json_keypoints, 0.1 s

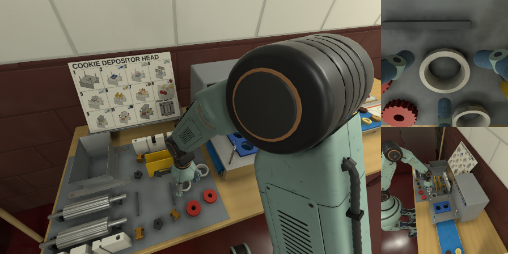R 359 122 814, 0 0 -100, 86 -51 0, 74, tips 0 -45 146, 39 22 146, -38 22 147. Base. Camera 56 187 1437, 68 -21 -70, -29 -96 0
{"arm": {"points": [359.0, 122.8, 933.5, 318.8, 146.0, 813.4, 399.5, 98.6, 813.7], "thumb": [0.0, -45.1, 146.3], "index": [39.0, 22.1, 146.4], "middle": [-38.3, 22.4, 146.8]}, "base": [0.0, 0.0, 0.000]}

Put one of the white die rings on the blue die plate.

{"arm": {"points": [358.8, 122.7, 929.2, 318.5, 146.0, 809.0, 399.5, 98.4, 809.4], "thumb": [0.0, -45.3, 146.3], "index": [39.4, 22.0, 146.4], "middle": [-38.5, 22.9, 146.6]}, "base": [-0.1, 0.0, 0.000]}
